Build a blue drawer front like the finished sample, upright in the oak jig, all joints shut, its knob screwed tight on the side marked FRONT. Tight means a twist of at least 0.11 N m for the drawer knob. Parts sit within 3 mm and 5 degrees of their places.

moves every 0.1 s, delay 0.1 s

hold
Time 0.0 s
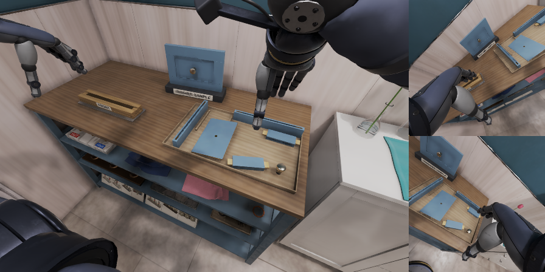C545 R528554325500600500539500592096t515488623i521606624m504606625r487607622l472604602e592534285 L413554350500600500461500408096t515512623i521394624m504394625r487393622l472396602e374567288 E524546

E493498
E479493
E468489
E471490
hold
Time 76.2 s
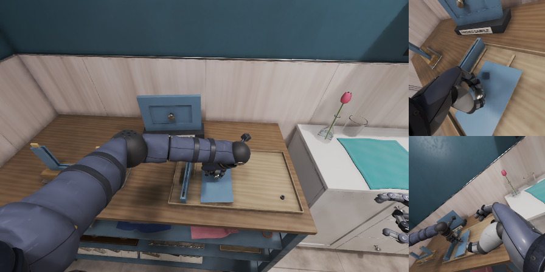C543 R601602296410519539538487592062t515508624i524585625m507585625r490540566l479539560e605608182 L510655361511599499581491442022t515473624i524437625m506436625r490457556l478459551e451584329 E516543

L500501499504535500500
L500501499504539500500t502478493e472488503
L500501499504540500500
L500501499504540500500e471486501
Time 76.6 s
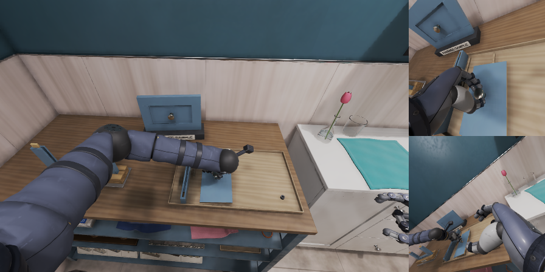C543 R601602296410520539538487592062t515508624i524585625m507585625r490540566l479539560e606608182 L510655360511599500550494413021t516473624i524437626m505436625r490457556l478459551e442580330 E516543

L500501499504539500500
L500501499504539500500e473486499
L500501499504540499500t500478493i497514495
L500501499504540499500
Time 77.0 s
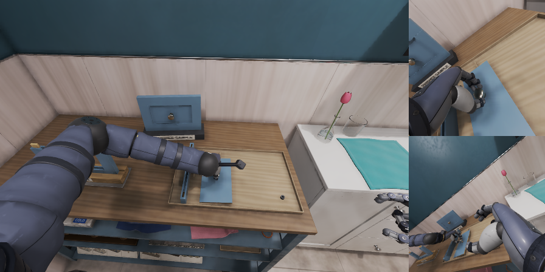C543 R601602296410520539538487592062t515508624i524585625m507585625r490540566l479539560e605608182 L511655360510599500493500400021t516473624i524437626m505436625r490457556l478459551e430575330 E516543

L499501498504539499500e482485498
L499502498504539500500
L499502498504540500500e500473504
L500502499504540499500
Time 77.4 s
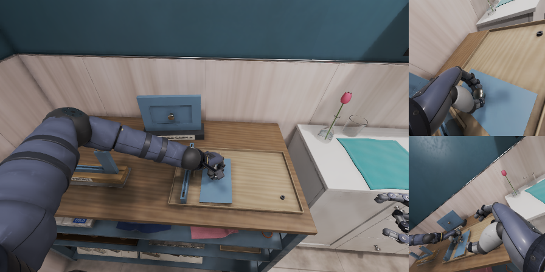C543 R601602296410520539538487592062t515508624i524585625m507585625r490540566l479539560e606608182 L511655360510599500433507426021t515473624i523437625m505436625r490457556l478459551e422568329 E516543

L500502499504539499500
L499501500504539500500
L499501501504538500500e538476506
L499501500503530500500e519494502
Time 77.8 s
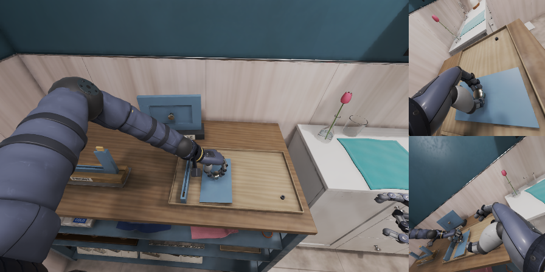C543 R601602296410520539538487592062t515508624i524585625m507585625r490540566l479539560e606608182 L511655360511599500403511477021t515473624i523437625m505436625r490457556l478459551e433551333 E516543

L498500499502520500500
L498495499501510500500e501499500
L499488500e496493499
L501481501t501480495i498513496m501509497e493488498
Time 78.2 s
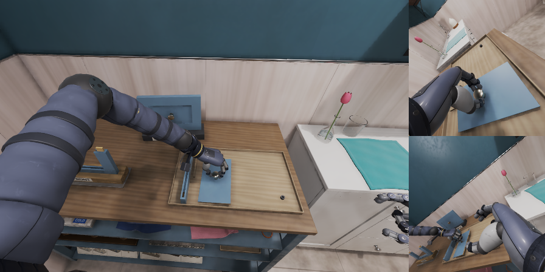C543 R601602296410520539538488592062t515508624i524585625m507585625r490540566l479539560e606608182 L510654359511599500401511502021t515473624i523437625m505436625r490457556l478459551e438550333 E516543

L501476500t500485496i499511496m501507498e493485498
L500470500e492481497
L500467500t501482495i498511496m500508497e491479496
L500471500t502479494i497511496m500509496e491483496
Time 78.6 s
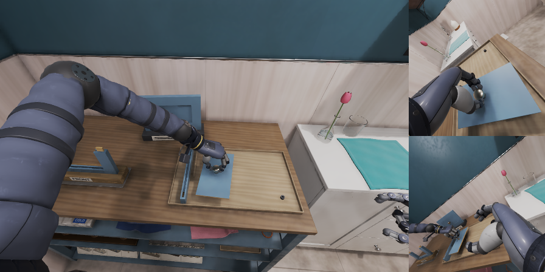C543 R601602296410520539538488592062t515508624i524585625m507585625r490540566l479539560e605608182 L510642359511599500401511502022t513474624i524439625m506436625r490457556l478459551e434543332 E516543

L500478500t503477493i497512496m500510496e494488497
L500489499t504477493e497494498
R500500500 L500496500e498498499
Lm499510496
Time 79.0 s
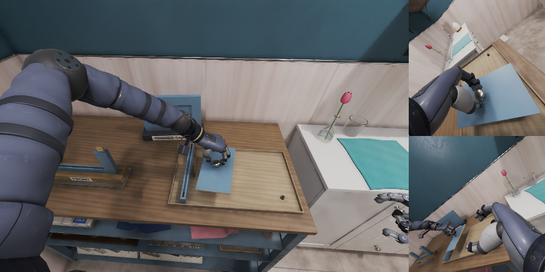C543 R601602296410519539538488592062t515508624i524585625m507585625r490540566l479539560e605608182 L510635359511599500401511502022t513474624i524438625m507436625r490457556l478459551e431538331 E516543

hold
hold
hold
Rt505503501i500504500m500501500
Rt529517499i501516498m500512502r500499505l500500501
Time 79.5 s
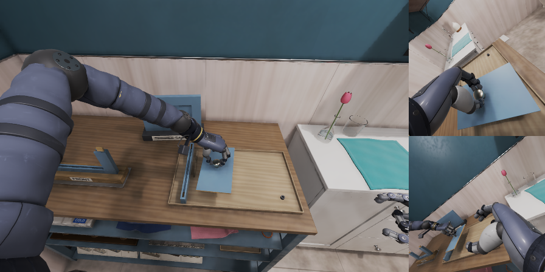C543 R601602296410520539538488592062t515508624i524585625m507585625r490540566l479539560e606608182 L510635359511599500401511502022t513474624i524438625m506436625r490457556l478459551e431538331 E516543

Rt551542487i502539488m499529501r498507532l499500516
Rt550563469i503548477m498550490r494547553l492520540
Rt522573456i502539475m498549481r490592534l483562537
Rt490559461i501521483m499537478r490594501l480578512
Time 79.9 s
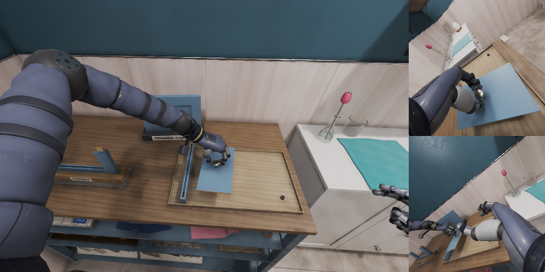C543 R601602296410520539538488592059t565544614i526621615m506615626r488547600l479540578e605608182 L510635359511599500401511502022t513474624i524438625m506436625r490457556l478459551e431538331 E516543

Rt483534477i500509491r499557482l484560489
Rt490511493i500502498m500505495r502515491l494526485
Rt497497505i501493507m500476516r503493505l498505495
Rt492488514i502482516m500419517r504451518l502483510
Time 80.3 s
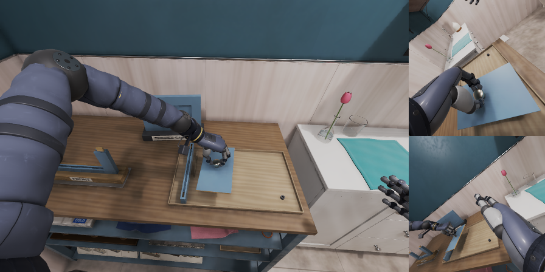C543 R601602296410520539538488592030t560602575i527643598m505651605r481638604l458618590e605608182 L510635359511599500401511502022t513474624i524438625m506436625r490457556l478459551e431538331 E516543

Rt483483517i502477518m500394477r507409493l513438510
Rt476481513i501476516m501419442r507413453l520421477 Lt505477493i498513495
Rt481490505r503449442l517441457
Rt490495502i500491504l509480457
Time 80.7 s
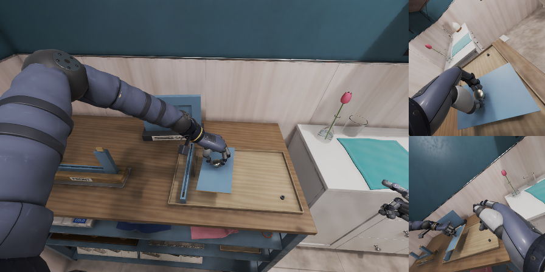C543 R601602296410520539538488592000t543585593i529620617m505543591r489548601l469558599e605608182 L510635359511599500401511502022t514474624i524438625m506436625r490457556l478459551e431538331 E516543

Rt497497500i500496502m500501493l503499480
Rt500497501r500501494l501501493
R493498500500499501500i500499500r500501495 L502498497498499499500
R481496501499497502500t500498500r500500498 L505494491496496497500e493502499
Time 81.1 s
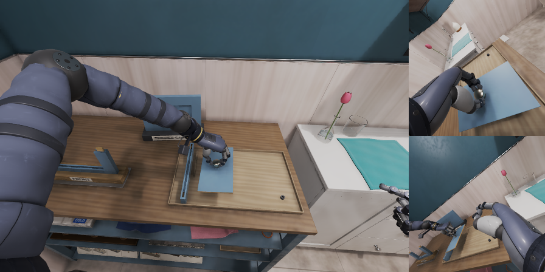C543 R601602296410520539538488592000t533580594i529611621m506540565r490536563l478537556e605608182 L510635359511599500401511502022t515474625i524438625m506436625r490457556l478459551e431538331 E516543

R468493501498494504500t500499500r500501499 L508490485494492495500e487503498
R456490501498492505500e504495500 L511487480491489493500
R449489502498491506500e506495501 L511485479490488492500
R448489502498491506500e507497505 L510485480489488491500t502477493
